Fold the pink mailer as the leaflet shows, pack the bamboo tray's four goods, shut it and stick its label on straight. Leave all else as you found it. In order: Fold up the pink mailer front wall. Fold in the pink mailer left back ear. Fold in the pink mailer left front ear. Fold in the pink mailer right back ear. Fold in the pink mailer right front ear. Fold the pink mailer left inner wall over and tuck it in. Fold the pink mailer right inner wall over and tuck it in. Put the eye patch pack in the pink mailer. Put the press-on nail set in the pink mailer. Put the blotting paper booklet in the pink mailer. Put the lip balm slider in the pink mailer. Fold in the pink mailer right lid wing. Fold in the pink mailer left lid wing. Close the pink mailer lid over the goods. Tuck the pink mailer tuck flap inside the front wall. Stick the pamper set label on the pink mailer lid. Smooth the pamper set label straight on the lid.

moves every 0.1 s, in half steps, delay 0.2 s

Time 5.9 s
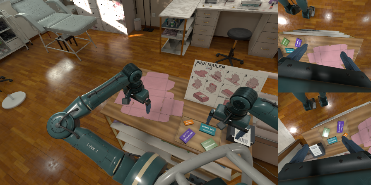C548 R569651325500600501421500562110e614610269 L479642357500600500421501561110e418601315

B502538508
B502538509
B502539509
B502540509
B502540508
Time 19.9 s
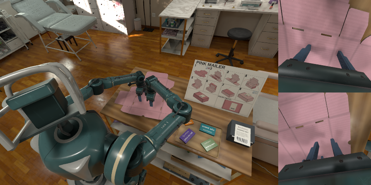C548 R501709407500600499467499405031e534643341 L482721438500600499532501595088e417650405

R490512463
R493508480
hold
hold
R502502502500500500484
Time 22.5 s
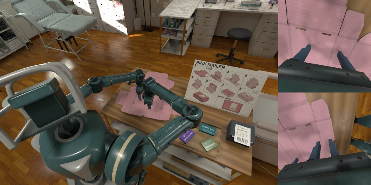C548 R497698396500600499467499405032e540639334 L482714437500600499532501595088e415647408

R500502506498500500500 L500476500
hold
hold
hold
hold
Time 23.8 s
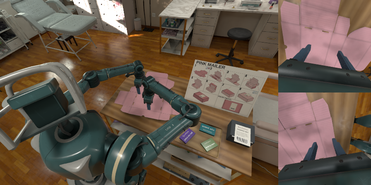C548 R497698397499600498467498406050e539638335 L482698438500600500532500595088e412639410

R472554409 L502594500500498500500e515546485
R474554415500498502500 L502584502502498500500e515542483
R479558435 L500562500
R488558461 L500538500
R495548484 L500526502
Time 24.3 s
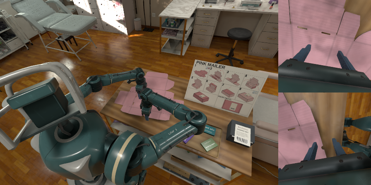C548 R491710378499600498469498405050e544644325 L482718438500600500530500595088e416649406

R498532496 L500522500
R500516502 L500520500
hold
hold
hold
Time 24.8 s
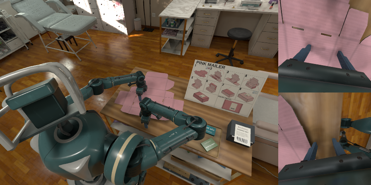C548 R490719374499600498469498405050e544648325 L482721438500600500530500595088e417650405

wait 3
R502500502
hold
hold
R505500514 L500522500
R507500522 L500524500
R505500518
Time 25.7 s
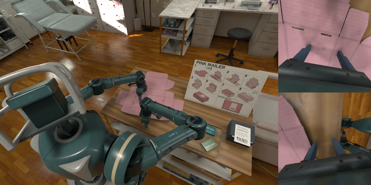C548 R491719376499600498469498405050e544648325 L482721438500600499530501595088e418651405

R504502508
hold
hold
R505486512
R509468522
R513460533
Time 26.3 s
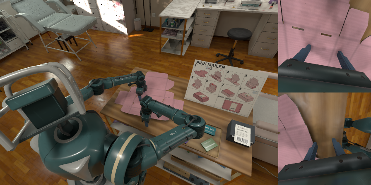C548 R491718377499600497469497405049e543647326 L482721438500600499530501595088e418651405

R514460543
R517466557
R521472569
R526484581 L502526500502500500500
R528502589e474492543
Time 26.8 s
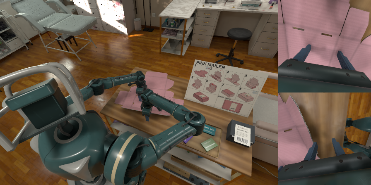C548 R494708385499600496469496405048e542643331 L482721438500600499530501595087e418651405

R527516577
R523520565500500500505 L500524500
R521514557
R522502555502500498507
R520494555
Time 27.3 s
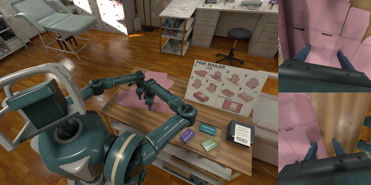C548 R500709403498600496469496405054e534643341 L482721438500600499530501595088e418651405

R518494551504500498486
R509504520
R495510482502500500473
R492512464504502500500
R490514459504500498477
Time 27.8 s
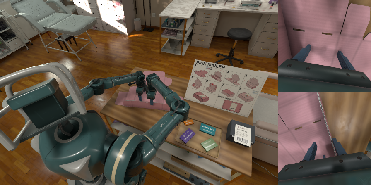C548 R502708412499600497470497405044e532644344 L483721438500600499530501596087e418651405

R488514459
R490512463e517494479
R495506480e511494486
R498502494
hold
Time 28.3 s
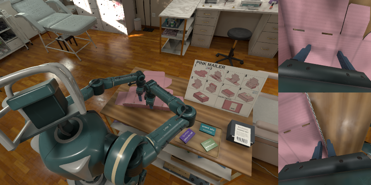C548 R500711402500600500469500405016e537643338 L483721438500600499530501596087e418651405

R502502502500502500484
R502502502
hold
hold
hold
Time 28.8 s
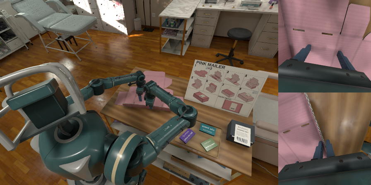C548 R499710402500600502469502405004e537643337 L483721438500600499530501595088e418651405

R504508492494502502500
hold
hold
L496504504
R500508490 L494486504502500500485
R481508479494506502500 L486482503500502494500
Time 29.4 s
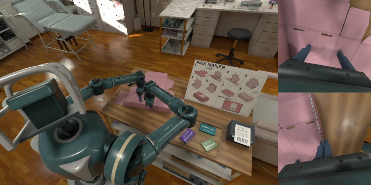C548 R499710402500600503471503404003e537643337 L483721437500600499530501595088e418651405

R457506470496508500500 L478488499497504488476
R443506467498508500500 L470498499495506486500
R441506467498506500500 L470500497495508486479e435498531
R442504465498506500500 L472498495493508486500
R442504465496506500500 L472498497493508486480
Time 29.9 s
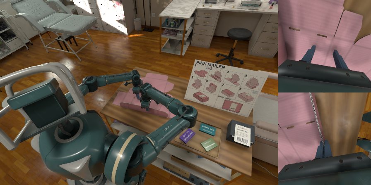C548 R489710396500600501464501407002e537644338 L477719437509599496534500594050e403650413

R441502467496506500500 L470500497493508486500
R441502467498506500500 L470502497493508486480
R443502467498506500500 L470500497493508486500
R443500467498506500500 L470498497495508486479
R443500467498506500500e479502523 L470500499495508486500
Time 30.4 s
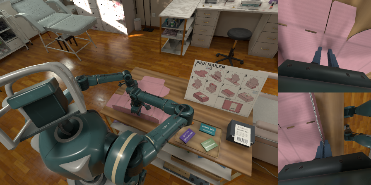C548 R474710387500600501457501410002e533646341 L469718436522597489541501591015e387652418

R447498472498506500500e479500523 L472502499493506488500
R469498483 L484508497494504492500
L494518498
R500502498 L500522500
R500502500 L500522502
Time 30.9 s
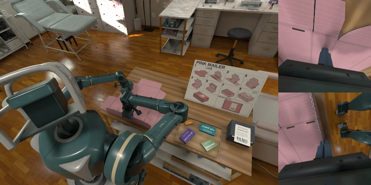C548 R464710381500600500453500412002e530646345 L464719436530594484546500589000e378654418

hold
L500520500
hold
hold
R506464510488500507500
R511428521475500513500
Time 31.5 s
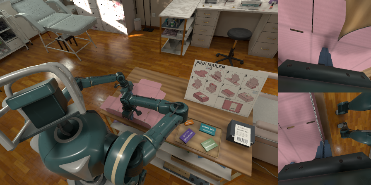C548 R464710381500600501453501412002e530646345 L464720436531594484546500589000e378655418

R518416535471500515500
R522424543475500513500
R526428553477500513500
R529434559479500511500
R533444568479500511500 L500520500
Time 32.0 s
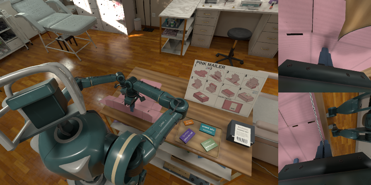C548 R468692388488597478455475414002e529641347 L464720436531594485546500589000e378655418

R537454572481500511500e454472540
R535468572484502509500e446466540 Le502508498
R533478570486502507500e436470539
R527486557492502506500
R515496533498502500500
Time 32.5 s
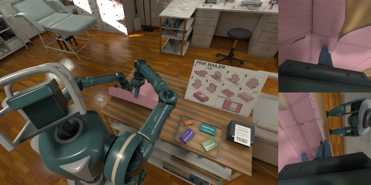C548 R476679404478588458460452422003e518634356 L464720436531594485545499589000e378656418

R498508504506502496500 L488508505
R483520475514502493500 L467488521
R474526455519502489500 L444466536e456474508
R471532441521502489500 L430456547e446468508
R467540432523500489500 L415464556
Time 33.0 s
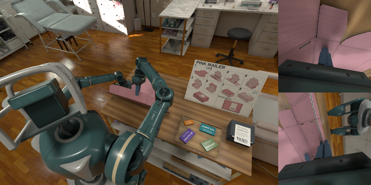C548 R476680404480590462458456420002e518633356 L458717440530594484545500589000e373653419

R467554434523500487500 L413474566
R469562441523500487500 L423476571
R472570447523500487500 L454482582508496494500
R476574453525500487500 L494490594521490485500
R482582463525500487500 L529498605529486479500e528504503
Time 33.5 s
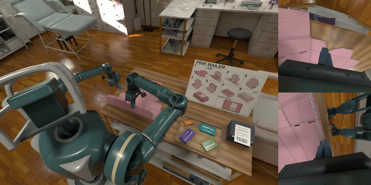C548 R467694388490598483454480413002e529636347 L438709458533594487544497590000e362649419

R485584471525500485500e500538496 L555502615533484477500e554508502
R491558484516500491500 L567502619535484476500e574514501
L567502615533484473500e586518496
R500502500 L546500578523488481500
L521500533
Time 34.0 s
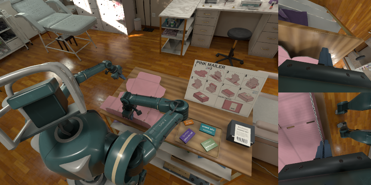C548 R464710381499600501453500412002e530643346 L448709485549586515530467590000e372651419

hold
L502500500502498500500
hold
L500502500
hold
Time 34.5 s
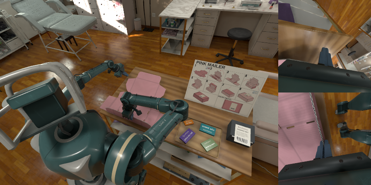C548 R464710381499600500453500412002e530643346 L453709492553582523524459588000e381653418

hold
R500502498
hold
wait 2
R502502496498500498513
R504504490498500498528
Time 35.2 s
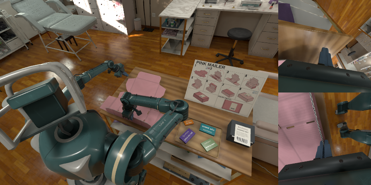C548 R464710381499600500453500412002e530643346 L452709492553582523524459588000e381653418

R506506490
R506498490500500500529
R512462491
R525428489500500500524
R555442482
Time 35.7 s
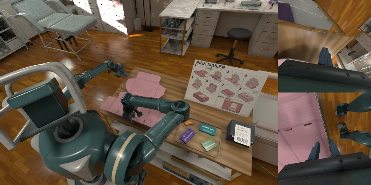C548 R466708379500600500453500412041e532642344 L452709492553582523524459588000e381653418

R585476472500500500519
R604496465
R608502463500500500517e557492396
R608504463e549490392
R606504467498500500510e537490400
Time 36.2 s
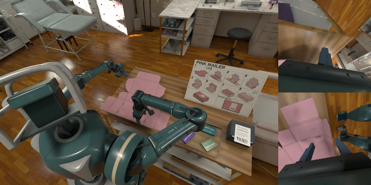C548 R488700371500600501453500412078e546637324 L453709492553582523524459588000e381653418

R596508492
R587514522
R572524551
R555536563
R530554543
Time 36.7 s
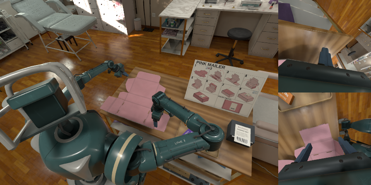C548 R512703373499600499453499412088e551637309 L452709492553582523524459588000e381653418

R509570514
R498570498
R496558496
R496544498e498512504
R496534498
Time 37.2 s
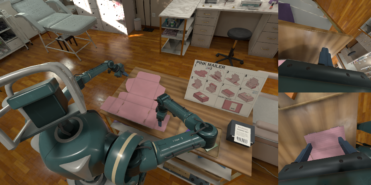C548 R516719378500600499453499412088e549644314 L452709492553582523524459588000e381653418

R498528496
hold
hold
hold
hold
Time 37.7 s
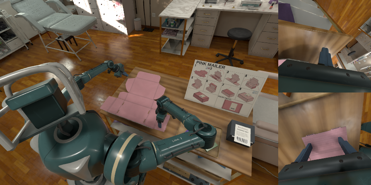C548 R516720378500600501453501412087e549644314 L452709491553581523524459588000e381653418

L535504486
L565504471500502500500
L582504464
L572504465
L541504472
L511504480
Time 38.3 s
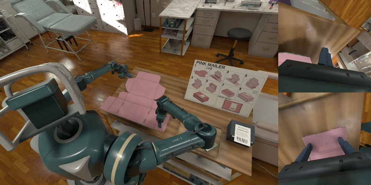C548 R516720378500600501453501412087e549644314 L465710485553581523525459588000e388653417

L493504486
L493504486
L496506492
R498528496498500502500 L500508494
hold
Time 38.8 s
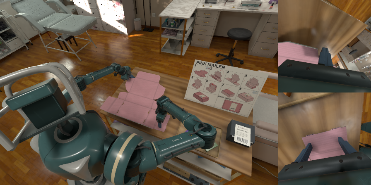C548 R516720378501600501453501412087e549644314 L467709481553581524524458588000e383654418

hold
hold
L500486490496502502500e492484506
L495466480494504504500
L489450469492506506500
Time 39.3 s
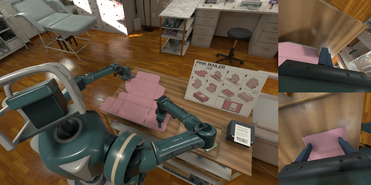C548 R516720378500600501454501411087e549644314 L466709481553581523524459588000e383654418

L486446461488506507500
L478442451484508509500
L471440441479510511500
L463442426477512513500
L458446416475512513500e452462502
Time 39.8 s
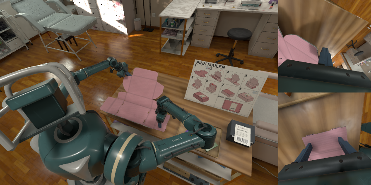C548 R516720378500600501454501411087e549644314 L462694470550586512531470590000e375646420

L452454408475512515500
L448462402475512515500
L447472397477512511500
L447484399482508507500
L447500399490504506500e429500483
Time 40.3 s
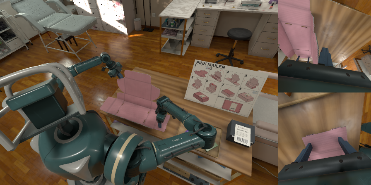C548 R516720378500600501454501411087e549644314 L449681446539591488543493590000e363638420

L448516402e425498479
L450534406
L452550412496502500500
L458564418
L463570428
